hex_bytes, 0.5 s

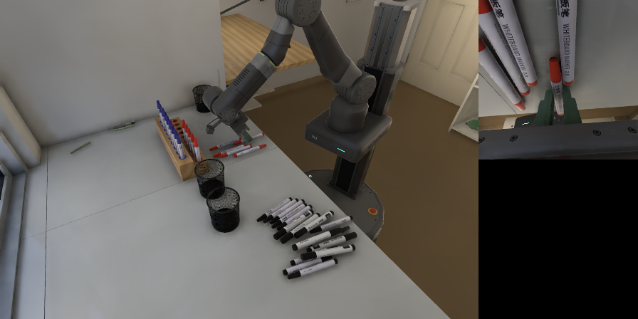R 3 665 903, 45 87 22, -45 0 89, 13. Base. Camera 1503, -3 65 76, 100 4 0

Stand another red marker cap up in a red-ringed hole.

75F81466E7CF91881CFFD800800800
